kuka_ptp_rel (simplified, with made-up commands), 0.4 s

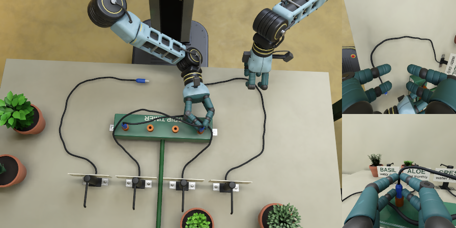R joints 75 -9 -122 66 -16 -73 -145, 612 119 103, 98 19 2, 20 -98 0, 0, tips 19 -7 131, 19 9 132, -19 12 130, -19 -12 130. L joints 46 66 -45 122 62 -88 -133, 472 275 117, 34 1 -94, 94 0 34, 26, tips 18 21 109, 19 -21 109, -19 -21 109, -19 21 109. Torso joints 721. Camera 862 32 1058, -28 -1 -96, -4 100 0

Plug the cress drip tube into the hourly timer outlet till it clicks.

R: PTP_REL {A1 -0.58, A2 -0.37, A3 0.07, A4 -1.27, A5 0.37, A6 1.08, A7 -0.03}
R: GRIP(0.0)
L: PTP_REL {A1 0.03, A2 -0.13, A3 -0.04, A4 -0.32, A5 0.00, A6 0.05, A7 -0.20}
L: GRIP(26.3)
